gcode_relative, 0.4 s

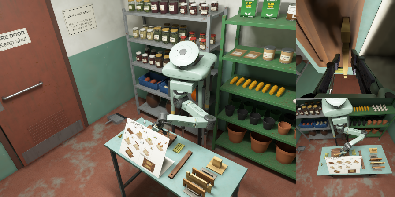R 587 -99 880, -6 -45 -89, 99 -12 0, 30. Base. Camera 1753 653 2105, -71 -46 -53, -49 86 -10

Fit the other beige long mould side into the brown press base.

G91 G1 X0.5 Y22.3 Z55.8 A2.2 B-0.3 C-0.2 S30.4
